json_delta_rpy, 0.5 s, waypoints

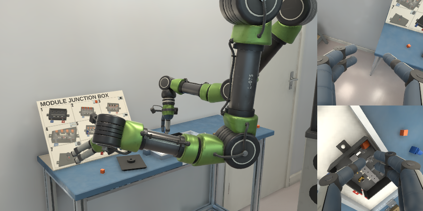R 641 -220 933, 23 -17 -96, 65 -71 28, 14, tips 0 -17 145, 12 15 146, -12 15 147. L 500 404 1053, 82 -2 -58, -3 -100 0, 45, tips 0 32 146, 12 -31 147, -12 -31 147. Base. Camera -227 1016 1434, 58 -78 -24, -80 -59 0

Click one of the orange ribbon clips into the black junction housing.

{"right": {"position": {"x": 23.3, "y": -7.9, "z": -1.6}, "rotation": {"roll": 2.0, "pitch": 2.3, "yaw": -0.5}, "grip": 0.38, "thumb": {"thumb_x": 0.0, "thumb_y": -16.1, "thumb_z": -0.3}, "index": {"index_x": 0.0, "index_y": 16.5, "index_z": 0.0}, "middle": {"middle_x": 0.0, "middle_y": 17.4, "middle_z": -0.1}}, "left": {"position": {"x": -0.1, "y": 0.0, "z": 0.1}, "rotation": {"roll": 0.1, "pitch": 0.0, "yaw": 0.0}, "thumb": {"thumb_x": 0.0, "thumb_y": 0.0, "thumb_z": -0.6}, "index": {"index_x": 0.0, "index_y": -0.8, "index_z": -0.1}, "middle": {"middle_x": 0.0, "middle_y": -0.8, "middle_z": -0.1}}}
